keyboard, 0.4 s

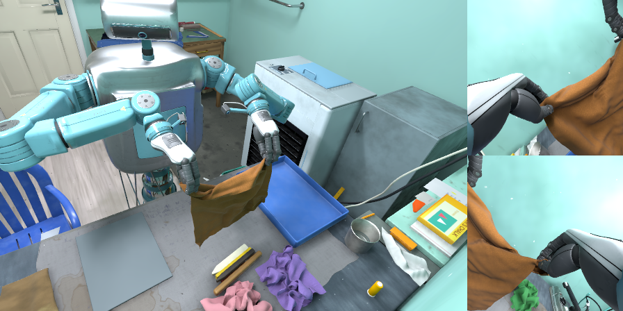R -60 476 444, 27 90 -34, 55 -44 -71, 0, tips 14 46 122, 22 53 125, 4 52 124. L 139 476 568, 18 90 -40, -36 44 82, 0, tips 17 -44 122, 21 -57 125, 5 -53 122. Base. Camera 814, 6 64 77, 100 -9 0

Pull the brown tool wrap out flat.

R> a11 s7 L> d14 w9
